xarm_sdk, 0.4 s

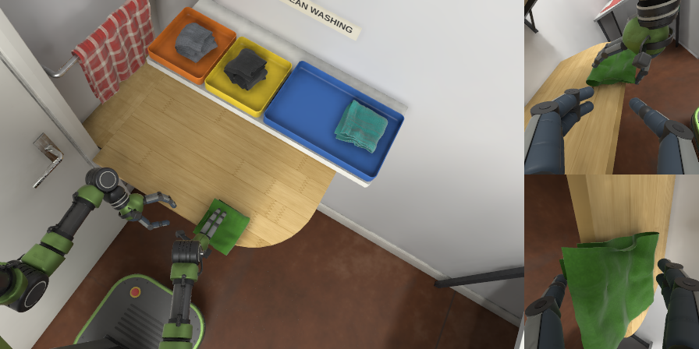R 487 -78 -1, 80 0 -60, 60 0 80, 126, tips 0 -72 146, 12 72 147, -12 72 147. L 437 67 70, 43 -80 -43, -82 -15 -55, 50, tips 0 34 146, 12 -33 147, -12 -33 147. Base. Camera 246 -245 1284, 37 9 -93, 50 -86 11
right.set_servo_cartesian([487.0, -78.0, -1.4, 126.7, 0.2, 89.8])
right.set_gripper_position(850)
right.move_thumb(0.0, -72.4, 146.5)
right.move_index(11.5, 71.7, 147.1)
right.move_middle(-11.5, 71.6, 147.4)
left.set_servo_cartesian([437.3, 67.4, 70.5, -128.0, -46.1, -122.3])
left.set_gripper_position(335)
left.move_thumb(0.0, 33.8, 145.7)
left.move_index(11.5, -32.9, 146.9)
left.move_middle(-11.5, -32.9, 147.0)
base.move(0.0, 0.0, 0.0)

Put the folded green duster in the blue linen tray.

right.set_servo_cartesian([476.7, -83.1, -0.4, 123.2, 0.2, 89.8])
right.set_gripper_position(787)
right.move_thumb(0.0, -64.6, 147.9)
right.move_index(11.5, 64.6, 148.3)
right.move_middle(-11.5, 66.2, 148.5)
left.set_servo_cartesian([438.9, 59.8, 57.4, -120.3, -35.8, -136.1])
left.move_thumb(0.0, 34.1, 145.7)
left.move_index(11.5, -32.8, 147.0)
left.move_middle(-11.5, -32.8, 147.0)
base.move(0.1, 0.0, 0.0)
